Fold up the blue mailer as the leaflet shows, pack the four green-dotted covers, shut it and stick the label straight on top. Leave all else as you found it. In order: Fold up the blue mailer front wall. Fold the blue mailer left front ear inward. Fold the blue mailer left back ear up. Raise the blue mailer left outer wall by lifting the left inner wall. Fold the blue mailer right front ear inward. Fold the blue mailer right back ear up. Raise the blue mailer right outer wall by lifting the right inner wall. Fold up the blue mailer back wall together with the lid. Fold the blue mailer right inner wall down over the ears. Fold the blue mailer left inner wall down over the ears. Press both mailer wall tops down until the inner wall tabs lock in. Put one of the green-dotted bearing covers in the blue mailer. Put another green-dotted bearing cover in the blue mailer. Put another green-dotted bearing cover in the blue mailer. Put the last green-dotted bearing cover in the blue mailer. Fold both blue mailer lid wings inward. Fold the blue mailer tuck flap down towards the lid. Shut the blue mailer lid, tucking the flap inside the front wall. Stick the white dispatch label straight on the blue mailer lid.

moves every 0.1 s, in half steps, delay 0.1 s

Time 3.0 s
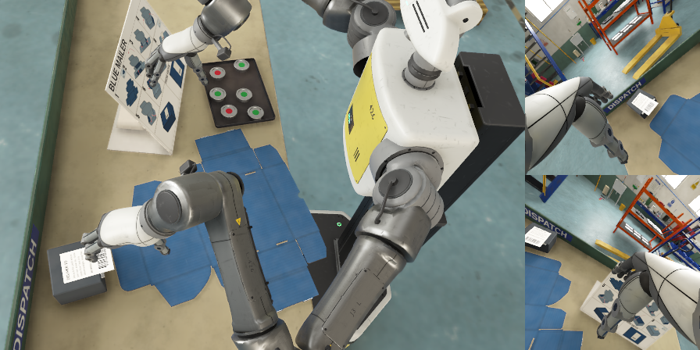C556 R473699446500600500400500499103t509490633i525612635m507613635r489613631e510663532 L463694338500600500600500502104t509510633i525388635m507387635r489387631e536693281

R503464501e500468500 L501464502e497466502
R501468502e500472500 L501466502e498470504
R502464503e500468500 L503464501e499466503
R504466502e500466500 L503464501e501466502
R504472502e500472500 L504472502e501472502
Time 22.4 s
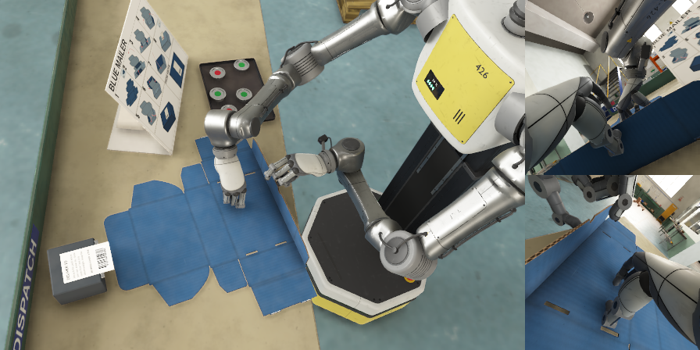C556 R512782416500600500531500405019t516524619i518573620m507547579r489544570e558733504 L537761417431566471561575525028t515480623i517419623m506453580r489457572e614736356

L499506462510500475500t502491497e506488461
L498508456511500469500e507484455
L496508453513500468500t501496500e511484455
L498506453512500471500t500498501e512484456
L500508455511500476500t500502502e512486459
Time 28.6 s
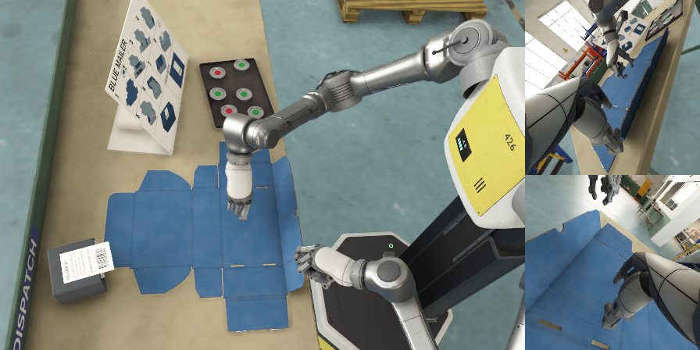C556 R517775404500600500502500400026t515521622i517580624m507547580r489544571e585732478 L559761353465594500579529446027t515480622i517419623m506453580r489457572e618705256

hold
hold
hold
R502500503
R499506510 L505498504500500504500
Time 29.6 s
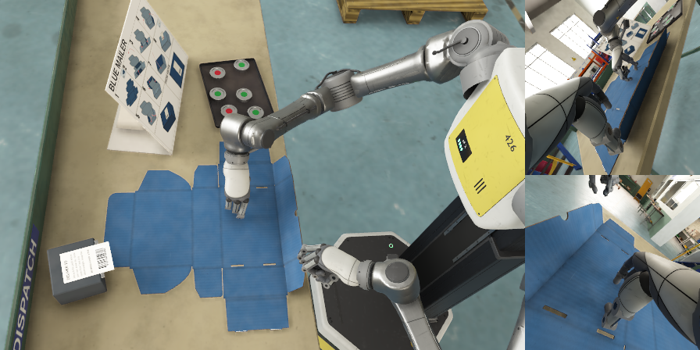C556 R516780408500600500503500400026t515521622i517580624m507547580r489544571e585732479 L560762354454589499575538445027t515480622i517419623m506453580r489457572e622710257

R503522501
R503524501i500501500
R502530503500500500500
R502532503i499502502
Rt500502503
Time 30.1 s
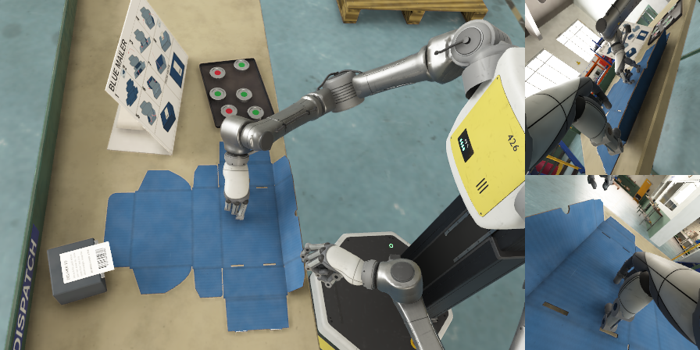C556 R516782408499600499502499400027t515520620i517580621m507547580r489544571e585732479 L561761355450587498573541445027t515480622i517419623m506453580r489457572e624712258

Ri499502504
hold
Rt500503504i499503504
Rt500503504i499503504
Ri499504505
Rt500503505
L496498500
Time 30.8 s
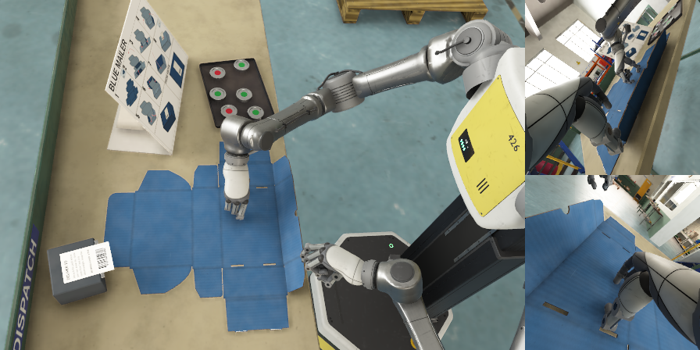C556 R516782408499600499502499400027t515520621i517579622m507547580r489544571e585732479 L561762355450587499573541445027t515480622i517419623m506453580r489457572e624712258

R502534503i499505504
hold
hold
Ri498505504 Le520514501
Ri498506504 Le559542510
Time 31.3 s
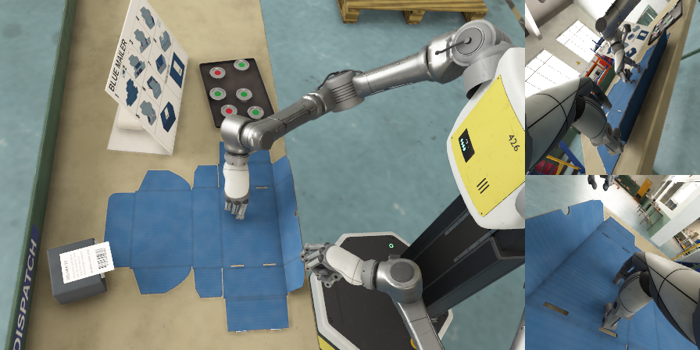C556 R516782408499600500502500400026t515521622i517580623m507547580r489544571e585732479 L561761355450587498573541445027t515480622i517419623m506453580r489457572e624712258

Le588564522
Le597572533
Le599574543
Ri498507503 Le598572556
Le596568567
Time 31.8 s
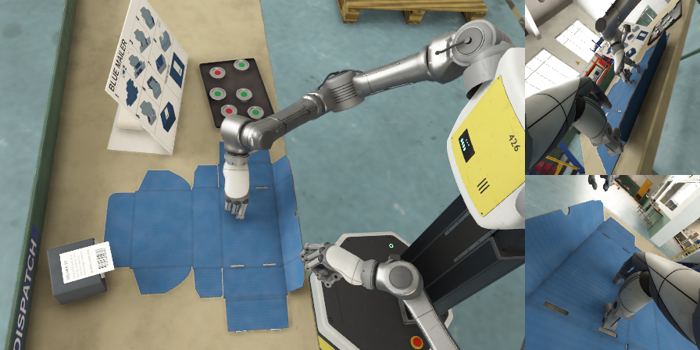C556 R516781408499600500503500400026t515521623i517579624m507547580r489544571e585732479 L561761355451587499573540445027t515480622i517419623m506453580r489457572e645727265

Le590564577
Rt500502502i498508503 Le583560584
Le577554593
Le572548601
Le565542608
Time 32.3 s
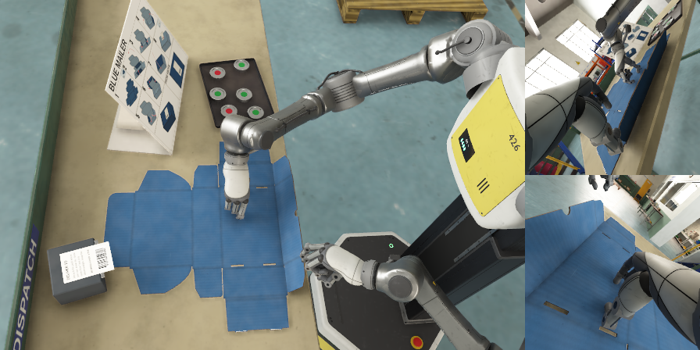C556 R516782408499600500503500400026t515521622i517580623m507547580r489544571e585732479 L561761355451587499573541445027t515480622i517419623m506453580r489457572e667743285

L497502499498500501500e557536613
Le549530621
Rt500501502i498508503 Le539524627
Le529516622
hold
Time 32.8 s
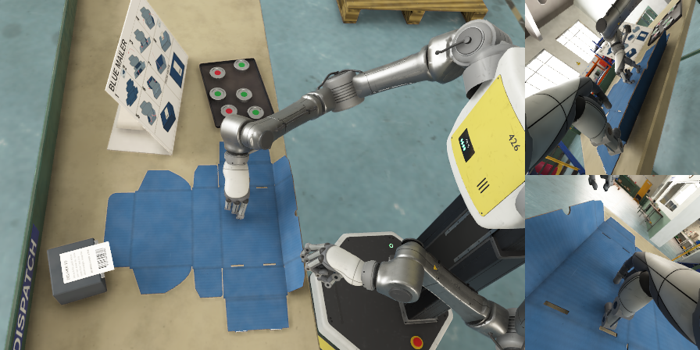C556 R516782408499600499503499400026t515521622i517580623m507547580r489544571e585732479 L561761355450587499573541445027t515480622i517419623m506453580r489457572e681752315

R503536501502502499500 Le504500528
hold
Rt500500503
Ri497508504
L491508501e495502489
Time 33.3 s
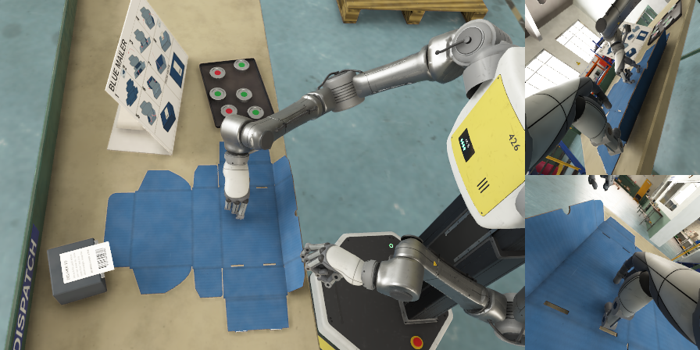C556 R516782408499600499502499400026t515521622i517581623m507547580r489544571e585732479 L561761355450587498573541445027t515480622i517419623m506453580r489457572e683753325

L483524499e489502472
L473544498e478500455
L462562496e472500456
L457566497e469502477
Rt500500502 L460560497
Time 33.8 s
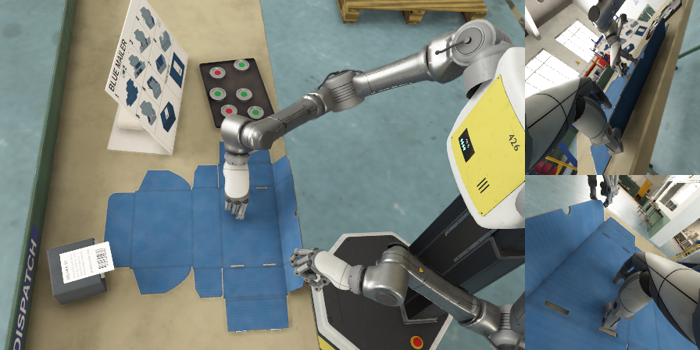C556 R516782408499600499503499400026t515521622i517580623m507547580r489544571e585732479 L555772355450587498573541445027t515480622i517419623m506453580r489457572e679753318

L466540498
Ri497509504 L467512497499502498500
L464492499496508498500m501500503
L457484504492518498500m501501505
L452480514487526499500m501501506
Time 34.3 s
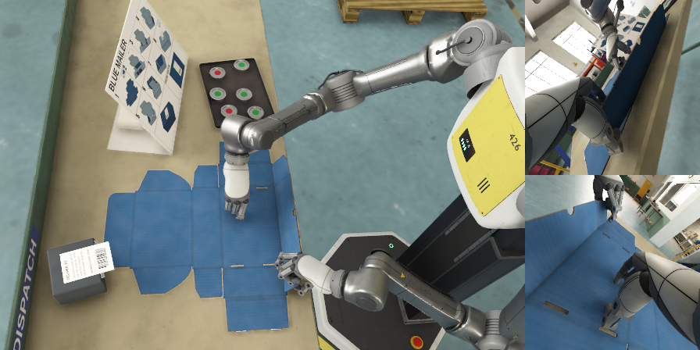C556 R516782408499600499503499400026t515521622i517580623m507547580r489544571e585732479 L546776354450587499570539441027t515480622i517419623m507454575r489457572e670754314

Ri497510505 L448476526482532498500m500498506
L452474540482534498500t500499500m500498503
L461476554483534496500m499499500
Ri497511505 L474484562484534498500m500500499
L484492567484534498500t501498500
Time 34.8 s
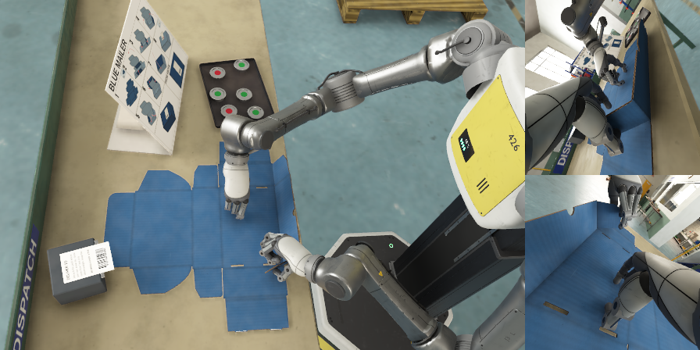C556 R516782408499600499503499400026t515521622i517580623m507547580r489544571e585732479 L535770364452588499550527418029t515481622i517419623m507453581r489457572e644750298

L495502570484534498500
Rt500501502 L508510568484532498500
L522518564484532498500t501498500
Ri497512504 L531524556486530497500e467492507
L534528542489524498500
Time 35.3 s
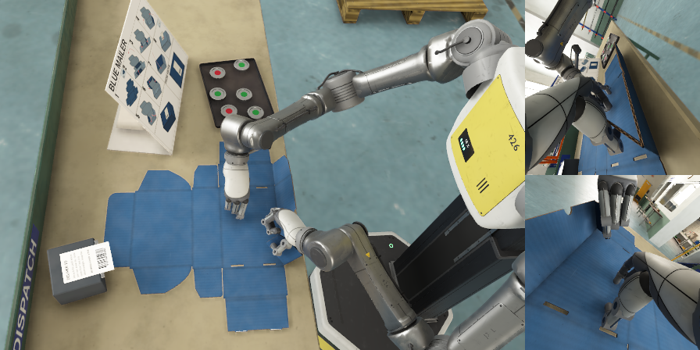C556 R516782408499600499503499400026t515521622i517580623m507547580r489544571e585732479 L537772382452588500523513403027t515479622i517419623m507453581r489457572e626744297

L535528532493516497500
Rt500501502 L523516516
L501500497499502498500
L478480476
L462464460502498499500
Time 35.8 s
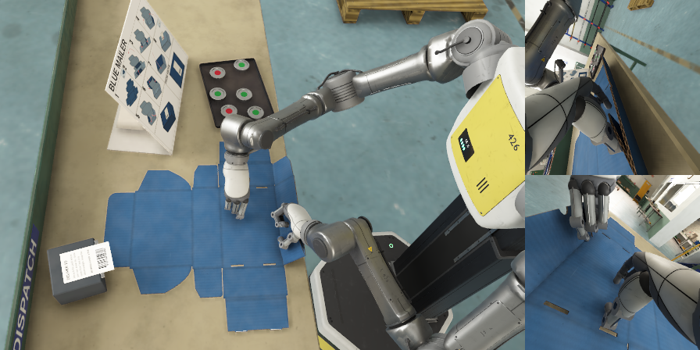C556 R516782408499600499503499400026t515521622i517580623m507547580r489544571e585732479 L543775387453588501513508401026t515478622i517419623m507453581r489457572e624744298

L462454448504496500500
L471450445504494500500t500501500
L481444448504492500500
Ri496512504 L490438454504490500500
L492446462504492500500
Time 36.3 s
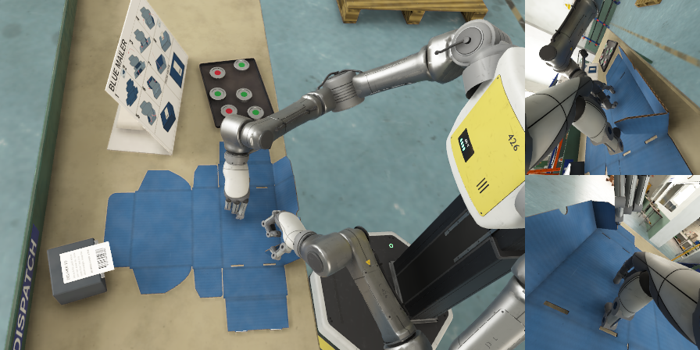C556 R516782408499600499503499400026t515521622i517580623m507547580r489544571e585732479 L535761373453588501518511402027t515479622i517419623m507453581r489457572e619737288

L487464468505494497500
L472488468507496493500e490482480
L453512461510498486500e483478480
L436528453516498480500e472472482
L421540444518498476500e464470488
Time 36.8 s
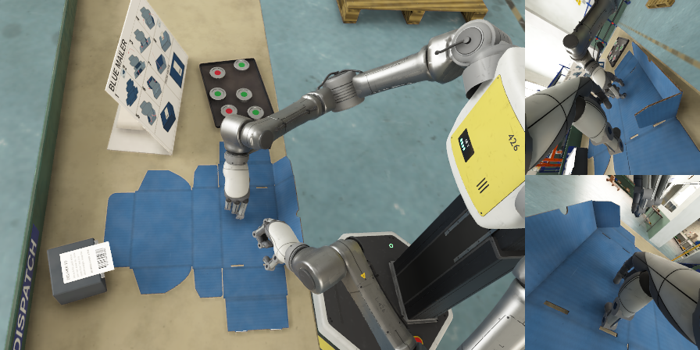C556 R516782408499600499503499400026t515521622i517580623m507547580r489544571e585732479 L529757364460591506523517404027t515479622i517419623m507453581r489457572e617732281

L412546438520498475500e452466495
L411548436520498473500e443464504
L415544438521498474500
L424540444518498476500
Ri496512505 L441538460514498481500
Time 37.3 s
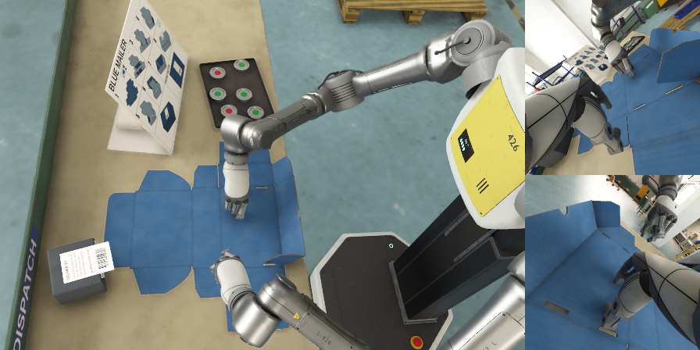C556 R516782408499600499503499400026t515521622i517580623m507547580r489544571e585732479 L507769348482595524530528409027t515479622i517419623m507453581r489457572e603723281

L464538478510498489500
L483540492504498495500
L492542503
L497534509
L496518517
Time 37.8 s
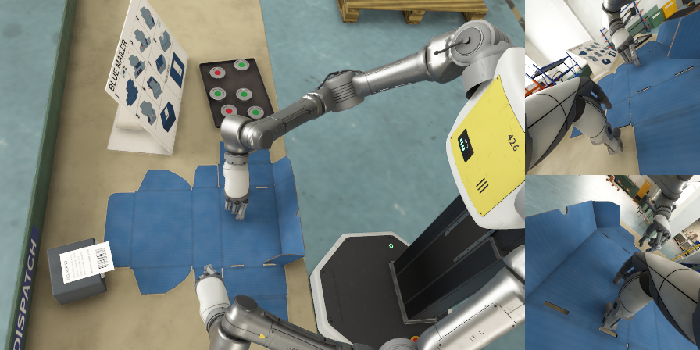C556 R516782408499600499503499400026t515521622i517580623m507547580r489544571e585732479 L500779345489595530533532411027t515479622i517419623m507453581r489457572e594721289

L498506518
L498502518
Ri496513504 L499502513
hold
L498504504
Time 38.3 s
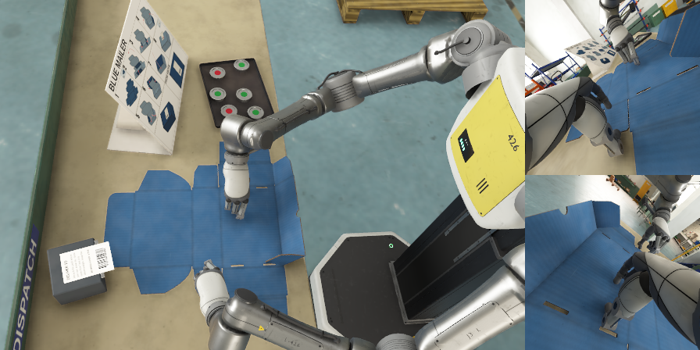C556 R516782408499600499503499400026t515521622i517580623m507547580r489544571e585732479 L500780348489595529533531411030t514482622i517419623m507453581r489457572e593722292

Lt501496500
hold
L499504506t501495500
L500502507
L499500510t501494500
L499492510502502499500
L500482512t501493499
